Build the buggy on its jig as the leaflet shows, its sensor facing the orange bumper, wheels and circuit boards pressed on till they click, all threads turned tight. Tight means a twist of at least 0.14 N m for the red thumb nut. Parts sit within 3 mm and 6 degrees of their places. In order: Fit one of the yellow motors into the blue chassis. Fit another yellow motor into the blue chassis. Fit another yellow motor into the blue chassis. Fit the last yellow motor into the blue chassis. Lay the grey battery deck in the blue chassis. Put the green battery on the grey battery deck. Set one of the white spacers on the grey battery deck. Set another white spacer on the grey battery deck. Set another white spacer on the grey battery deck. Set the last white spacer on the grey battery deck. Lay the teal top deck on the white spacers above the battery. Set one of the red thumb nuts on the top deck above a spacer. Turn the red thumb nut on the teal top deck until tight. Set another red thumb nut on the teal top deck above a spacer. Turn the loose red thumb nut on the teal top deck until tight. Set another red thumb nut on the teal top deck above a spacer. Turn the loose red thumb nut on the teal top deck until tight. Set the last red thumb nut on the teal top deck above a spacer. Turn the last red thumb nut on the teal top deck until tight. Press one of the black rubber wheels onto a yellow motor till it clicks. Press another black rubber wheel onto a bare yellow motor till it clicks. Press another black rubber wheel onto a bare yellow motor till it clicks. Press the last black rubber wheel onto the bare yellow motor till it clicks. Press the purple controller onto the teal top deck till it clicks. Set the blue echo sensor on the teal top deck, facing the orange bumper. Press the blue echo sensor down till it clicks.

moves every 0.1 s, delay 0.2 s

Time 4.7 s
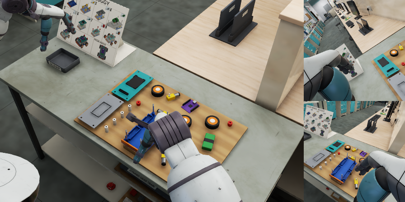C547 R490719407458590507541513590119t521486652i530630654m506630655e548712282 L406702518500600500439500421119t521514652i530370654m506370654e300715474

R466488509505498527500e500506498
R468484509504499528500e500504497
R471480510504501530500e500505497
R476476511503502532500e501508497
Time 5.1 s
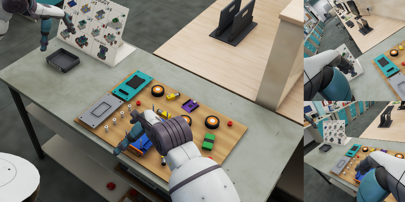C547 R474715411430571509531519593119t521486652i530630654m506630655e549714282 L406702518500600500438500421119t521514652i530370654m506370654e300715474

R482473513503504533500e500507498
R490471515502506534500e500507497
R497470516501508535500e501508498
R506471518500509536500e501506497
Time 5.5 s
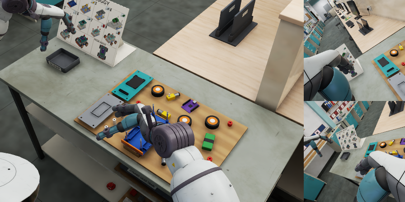C547 R462702417405529514523528593119t521486652i530630654m506630655e549716282 L406702518500600500439500421119t521514652i530370654m506370654e300715474

R515473521499511536500e501507497
R525477523498513536500e501507497
R533482524497515537500e500506499
R540487525495517537500e500504499
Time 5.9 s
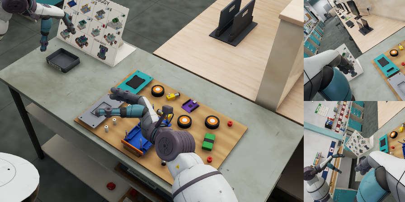C547 R464690424404487525518538591119t521486652i530630654m506630655e549718281 L406702518500600500439500421119t521514652i530370654m506370654e300715474

R543491524494518537500
R540493523493517536500
R531491520492514534500e501496509
R519489518491511532500e501491515
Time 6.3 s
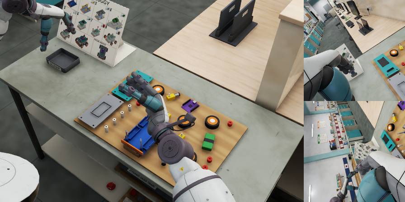C547 R480681435430445546514552584119t521486652i530630654m506630655e549720281 L406702517500600500439500421119t521514652i530370654m506370654e300715473

R511493516490510529500e501488517
R507496514489509527500e500485517
R505504513487509526500e499485517 Le499498499
R503511511485509524500e499485517 Le499500499
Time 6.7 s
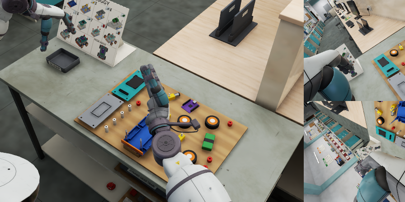C547 R492677444469428563501566576119t521486652i530630654m506630655e550717286 L406702518500600500439500421119t521514652i530370654m506370654e300715474

R500518509483509523500e499485516
R501522507482509523500e498485516
R504524504482510525500e498487515
R511526501482512531500
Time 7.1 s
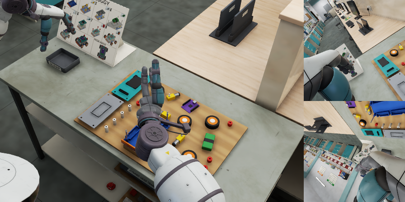C547 R495682449502438579484577561119t521486652i530630654m506630654e549712293 L406702518500600500439500421119t521514652i530370654m506370654e300715473

R519526498483514538500
R524524495485516542500
R524523492487517543500
R519520490488518541500
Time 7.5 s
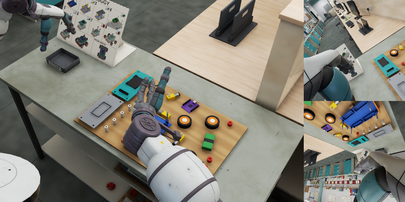C547 R501694450537468587458578546119t521486652i530630654m506630654e549708298 L406702518500600500439500421119t521514652i530370654m506370654e300715474

R514519489488517539500
R509518487488517537500
R505515485489517536500
R500513484489517534500
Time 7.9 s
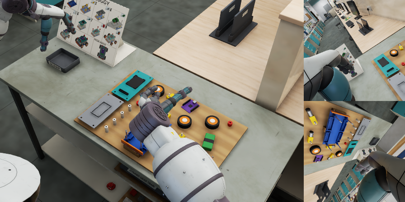C547 R511706444564521574427548550119t521486652i530630654m506630654e549709300 L406702518500600500439500421119t521514652i530370654m506370654e300715474

R497510484489516532500
R494508484489515530500
R493505484489515528500
R491504483489514525500e501504504
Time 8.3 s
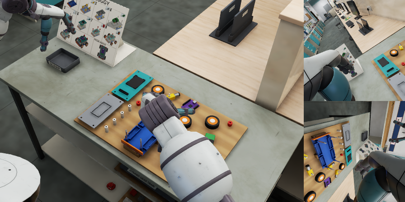C547 R511713437561558555424523561119t521486652i530630654m506630654e549709300 L406702518500600500439500421119t521514652i530370654m506370654e300715474

R490501484489512523500
R490500484489511522500
R490498485490511520500
R490496486490510518500
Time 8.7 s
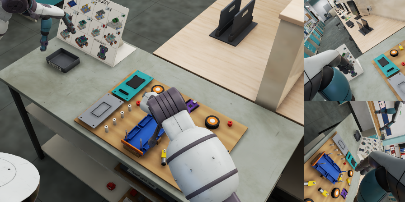C547 R505715428540587531433504574119t521486652i530630654m506630654e549710302 L406702518500600500439500421119t521514652i530370654m506370654e299715473

R491495488491509516500e500501504
R492495489492508514500e501505504
R493496490492507513500e500502503
R494495491493505511500e500500501
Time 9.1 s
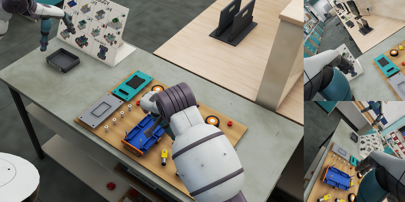C547 R500714422519597514444499583119t521486652i530630654m506630654e549711302 L406702518500600500439500421119t521514652i530370654m506370654e299715473

R494495492494504509500e500500501
R495496493495504507500e500500501
R496497495496503505500e500500501
R497498497497502504500e500500501
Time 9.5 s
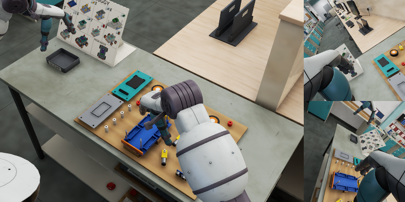C547 R498713418506600505450499587119t521486652i530630654m506630654e549711302 L406702518500600500439500421119t521514652i530370654m506370654e300715473

R499499498
R500499499
hold
hold
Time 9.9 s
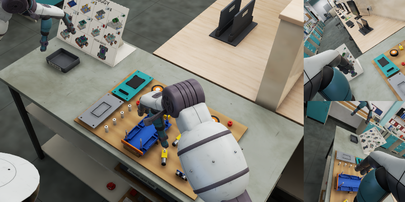C547 R496712416501600500453500588119t521486652i530630654m506630654e549711303 L406702518500600500439500421119t521514652i530370654m506370654e300715473

hold
hold
Ri499500500m500495500
Ri497500500m500471496
Ri494500499m501439476
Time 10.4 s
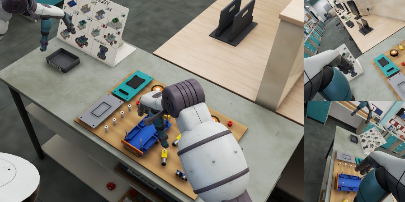C547 R496712416501600500453500588119t521486652i530630654m506629654e549711303 L406702518500600500439500421119t521514652i530370654m506370654e300715473

Ri493500499m502437452
Rm502459448
Rm502483467
Rm501495488
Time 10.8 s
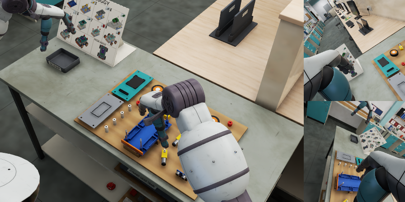C547 R496712416501600500453500588090t521486652i523629653m507563619e549711303 L406702518500600500439500421119t521514652i530370654m506370654e300715473

Rm500498493
hold
R500501500500501501500 L500501499
R502506502500502502500 L501503496500502500500
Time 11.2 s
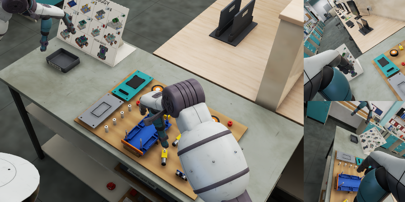C547 R496712416501600500453500588086t521486652i522629653m508555595e549711303 L406702518500600500439500421119t521514652i530370654m506370654e300715473

R504514505499504504500t500502500i500491502 L503507491500505500500
R507527510498507508500t500505501i500488502 L506514482500510500500
R511539515498511512500t500508501i500486501 L508520473500514500500
R514551518497514515500t500509501i500488500e503526489 L510527464500519500500
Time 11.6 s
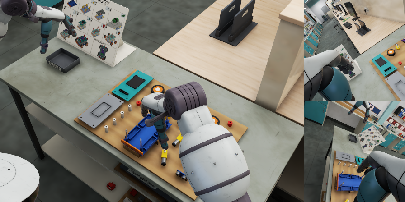C547 R497715417496600499457499590082t522488652i522625654m508555593e550712302 L406704515500600500435500424119t521514652i530370654m506370654e299716473

R515558519497516517500t500510500i500494500e503530486 L512531459500522500500
R515560520497517517500t499511500i499495500e502529488 L512533455499524500500
R516563520497517517500t499511500i499496500e502533487 L512535455498524500500
R516560520498517517500t500504501i500493501e500529490 L513533456499523499500
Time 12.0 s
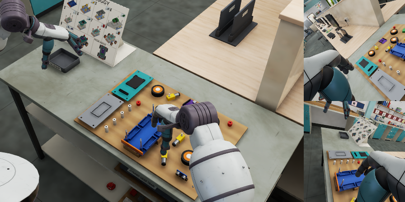C547 R501737425474597497477496597063t522499653i522611654m508555593e551723299 L411716499500600502416501445119t521514652i530370654m506370654e293720471

R515560519498516517500t501515501i502481500m501500497e500529490 L512532458499522499500
R513551516498514515500t500502500i500499500m501500500e499523494 L510526464499519500500
R510543513498512512500t500506500i500497500m500499500 L508522472498515500500
R507532509500508507500t500496499i499510500 L505518483498510500500
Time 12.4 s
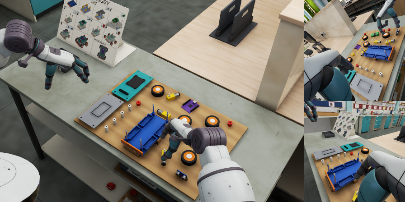C547 R507761433451587502500498600044t522512654i522597655m509555592e551735295 L416729481500600502403500475119t521514652i530370654m506370654e289726469

R503524504500505503500m500500501 L502516491499505500500
R501512502 L501509497
hold
hold
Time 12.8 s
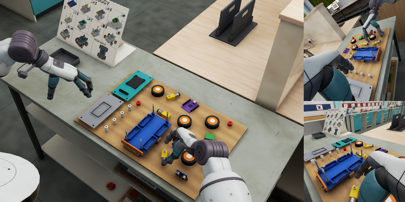C547 R509773437443582506511500599050t522510653i521606655m509554593e551742294 L418736475500600501401500487119t521514652i530370654m506370654e288728469

hold
R499506499500499501500
R499512499500498501500
R499517500 L500500500
R500517500
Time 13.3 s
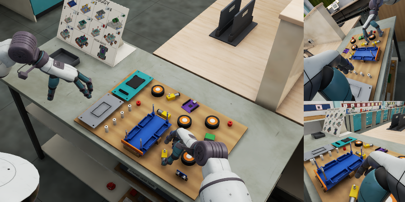C547 R508775437443582505510500600051t522509653i521607655m509554593e551744294 L418737475500600500401500487119t521514652i530370654m506370654e288729469

R500515500
R500511500e500500499
hold
R500502500
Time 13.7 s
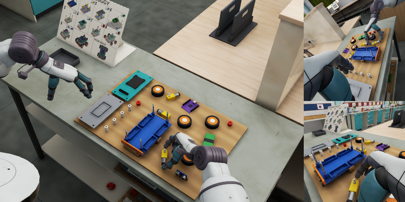C547 R508781437442582505509500600051t522509653i521607655m509554593e551746294 L418737475500600500401500487119t521514652i530370654m506370654e288729469

hold
Rt500505500i500498500
Rt500506500i500496500
Rt500506500
